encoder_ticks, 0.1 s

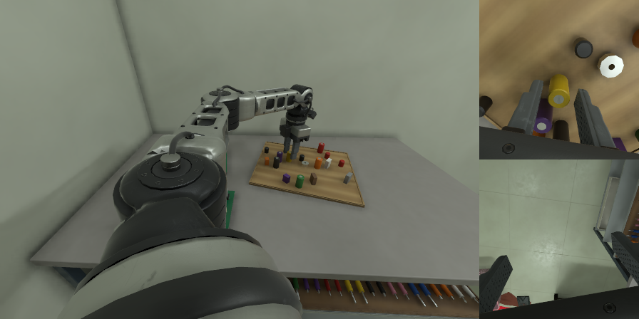R joints 158 36 -122 92 -39 104 -134, 353 -196 374, 0 0 -100, 0 100 0, 110. L joints 86 73 -88 58 -90 88 -12, 431 592 45, 0 0 -100, 5 -100 0, 36. Torso joints 315. Base. Head 72 33. Camera 68 85 407, 26 79 -55, 95 -31 0
3847,2463,660,3089,1605,3237,524,110,3031,2876,1048,2712,1019,3053,1916,36,315,0,0,2048,2867,2428

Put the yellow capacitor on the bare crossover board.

3847,2463,660,3089,1605,3237,524,110,3027,2874,1048,2707,1020,3049,1913,36,315,0,0,2048,2866,2428
